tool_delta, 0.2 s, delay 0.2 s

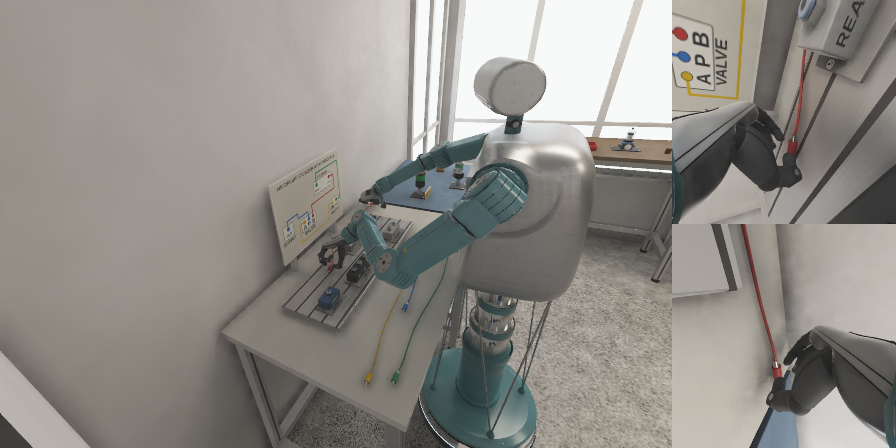R 119 727 1468, 24 77 60, -93 0 37, 13, tips 17 27 106, 18 66 108, 6 44 75. L -90 707 920, -29 84 -46, 85 0 -53, 13, tips 18 -27 106, 17 -67 108, 6 -43 74. Base. Camera 1589, -4 49 87, 100 9 0

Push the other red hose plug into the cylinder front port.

R508500509500500500499t500500500i500500500m500500500 L508501512500500500500t500500500i500500500m500500500
